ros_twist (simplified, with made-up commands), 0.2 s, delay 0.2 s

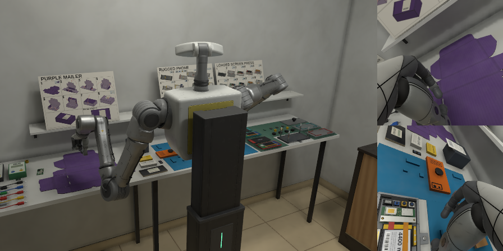R 483 -313 79, -1 -1 -100, 51 86 -1, 24, tips 15 22 122, 17 79 124, 7 47 80, -11 44 71. L 456 459 155, 0 0 -100, -97 -24 0, 4, tips 17 -36 122, 19 -66 124, 7 -47 81, -11 -43 71. Base. Camera -1134 665 896, 83 -43 -35, -45 -89 2

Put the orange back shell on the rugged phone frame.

right_twist: {linear: {x: 0.011, y: 0.039, z: -0.002}, angular: {x: 0.00, y: 0.02, z: -0.37}}
right_gripper: {position: 0.025}
right_thumb: {thumb_x: 0.000, thumb_y: 0.000, thumb_z: 0.000}
right_index: {index_x: 0.000, index_y: 0.000, index_z: 0.000}
right_middle: {middle_x: 0.000, middle_y: 0.000, middle_z: 0.000}
right_ring: {ring_x: 0.000, ring_y: 0.000, ring_z: 0.000}
left_twist: {linear: {x: -0.001, y: -0.002, z: 0.001}, angular: {x: 0.00, y: 0.00, z: 0.00}}
left_gripper: {position: 0.004}
left_thumb: {thumb_x: 0.000, thumb_y: 0.000, thumb_z: 0.000}
left_index: {index_x: 0.000, index_y: 0.000, index_z: 0.000}
left_middle: {middle_x: 0.000, middle_y: 0.000, middle_z: 0.000}
left_ring: {ring_x: 0.000, ring_y: 0.000, ring_z: 0.000}
cmd_vel: {linear: {x: 0.000, y: 0.000}, angular: {z: 0.00}}
